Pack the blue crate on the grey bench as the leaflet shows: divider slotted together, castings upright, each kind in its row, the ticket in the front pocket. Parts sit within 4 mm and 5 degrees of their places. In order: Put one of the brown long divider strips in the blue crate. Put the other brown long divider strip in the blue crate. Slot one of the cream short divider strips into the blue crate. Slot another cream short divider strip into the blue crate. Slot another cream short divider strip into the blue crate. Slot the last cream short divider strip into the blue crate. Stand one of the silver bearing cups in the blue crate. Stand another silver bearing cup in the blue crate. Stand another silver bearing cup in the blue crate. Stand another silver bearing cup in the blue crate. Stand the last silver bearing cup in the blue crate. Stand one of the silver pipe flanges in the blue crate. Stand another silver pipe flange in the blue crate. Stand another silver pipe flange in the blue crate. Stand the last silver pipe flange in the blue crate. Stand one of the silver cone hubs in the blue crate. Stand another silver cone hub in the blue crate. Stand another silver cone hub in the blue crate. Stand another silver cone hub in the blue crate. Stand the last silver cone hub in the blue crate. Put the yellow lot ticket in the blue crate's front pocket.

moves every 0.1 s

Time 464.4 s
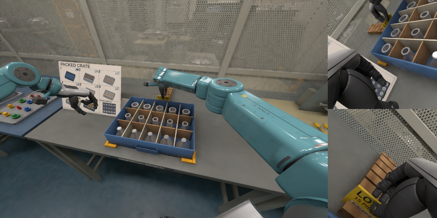C542 R502604399501600505520495598007t515535624i524557625m506557625e549550320 L417584342500600500437500422020t515478624i515429625m507457574e388542256 E482541

Rt500503500i500495500m500495500
Rt500503500i500495500m500495500
Rt500501499i500498499m500499499
Rt501509497i499496498m499496498
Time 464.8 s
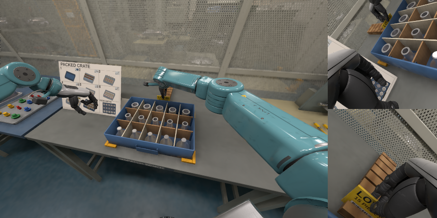C542 R502604399501600505520495598002t515536624i524553626m507553626e549550320 L417584342500600500437500422020t515478624i515429625m507457574e388542256 E482541

Rt502517494i498493497m499493496
R500499500t502520492i497492496m499491495
R499487500i497491496
R499471500i498490496m499491495
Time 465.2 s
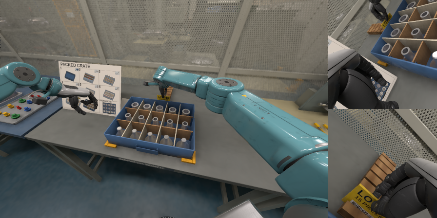C542 R502602399501600505520495598000t515539623i523553625m506552625e549549320 L417585342500600500437500422020t515478624i515429625m507457574e388542256 E482541

R500457498t502518493e505476502
R500450495e505472502
R497457483e511477502
R492471468e519484501
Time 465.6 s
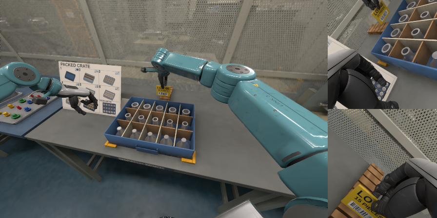C542 R502584395501600505520495598000t515539624i525552625m505552625e552539321 L417584342500600500437500422020t515478624i515429625m507457574e388543256 E482541

R490486454e523491501
R489496444e519494501
R488500439
R487501438499501499500
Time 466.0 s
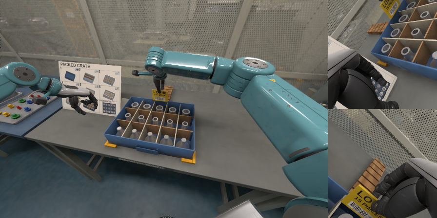C542 R497580373500600506520494598000t515539624i525552625m505552625e561536321 L417584342500600500437500422020t515478624i515429625m507457574e388543256 E482541

R487501438
R486501438e493498500
R486501438e488489499
R486501437499500500500e482474496
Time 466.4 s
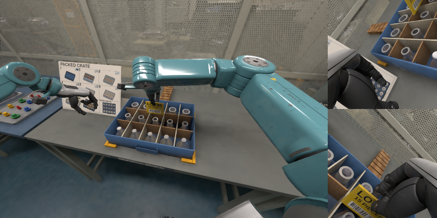C542 R492579350501600506520494598000t515539624i525552625m505552625e559534321 L417584342500600500437500422020t515478624i515429625m507457574e387542256 E482541

R486501437e476463492
R487500438e471459488 Le500500499
R488501443e468467486
R489502450e468477486
